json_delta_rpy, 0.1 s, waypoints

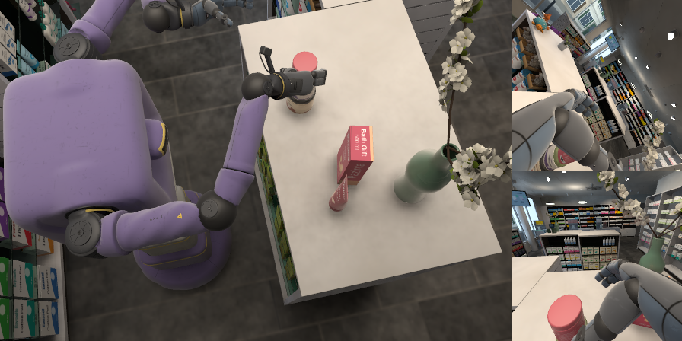R 609 52 296, 24 62 -75, 94 -35 1, 83, tips 17 -11 104, 26 92 107, 7 92 107. L 471 188 408, 77 -63 9, -62 -73 29, 83, tips 17 11 104, 26 -92 107, 7 -92 107. Camera 386 -513 1266, 5 32 -95, 98 -21 -2

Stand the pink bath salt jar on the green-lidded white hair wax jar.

{"right": {"position": {"x": -5.5, "y": -16.3, "z": 19.2}, "rotation": {"roll": -0.1, "pitch": 0.4, "yaw": 0.0}, "thumb": {"thumb_x": 0.0, "thumb_y": -0.9, "thumb_z": 0.0}, "index": {"index_x": 0.0, "index_y": -0.2, "index_z": -0.1}, "middle": {"middle_x": 0.0, "middle_y": 1.3, "middle_z": -0.1}}, "left": {"position": {"x": 0.1, "y": 0.0, "z": 0.0}}}
